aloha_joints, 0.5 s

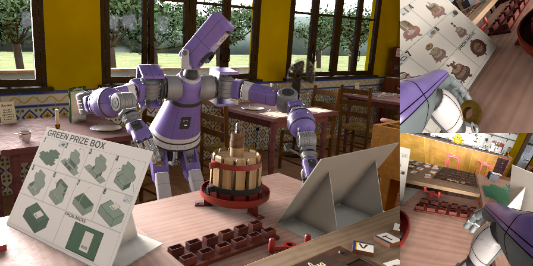R joints 97 68 -61 96 82 -57 31, 585 -298 223, 0 34 -94, 100 1 1, 72, tips 15 3 125, 24 90 125, 6 90 126, -10 40 66. L joints 113 49 -111 69 90 -27 9, 650 311 44, 0 0 -100, -97 25 0, 40, tips 15 -17 124, 24 -72 126, 6 -73 125, -10 -41 58. Torso joints 380. Base. Camera 1905 -624 616, -91 34 -22, 35 94 3
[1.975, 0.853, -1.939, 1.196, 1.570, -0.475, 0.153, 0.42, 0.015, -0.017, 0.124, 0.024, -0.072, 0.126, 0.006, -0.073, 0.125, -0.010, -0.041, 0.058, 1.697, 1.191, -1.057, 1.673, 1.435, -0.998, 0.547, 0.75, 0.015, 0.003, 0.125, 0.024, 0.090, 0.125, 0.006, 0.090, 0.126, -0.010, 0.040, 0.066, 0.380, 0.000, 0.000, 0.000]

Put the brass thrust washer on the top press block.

[2.233, 0.877, -1.950, 1.499, 1.267, -0.745, 0.642, 0.26, 0.016, -0.037, 0.121, 0.023, -0.062, 0.123, 0.006, -0.063, 0.122, -0.010, -0.043, 0.056, 1.698, 1.191, -1.056, 1.674, 1.435, -0.998, 0.547, 0.75, 0.015, 0.003, 0.125, 0.023, 0.090, 0.125, 0.006, 0.090, 0.126, -0.010, 0.040, 0.066, 0.379, 0.000, 0.000, 0.000]
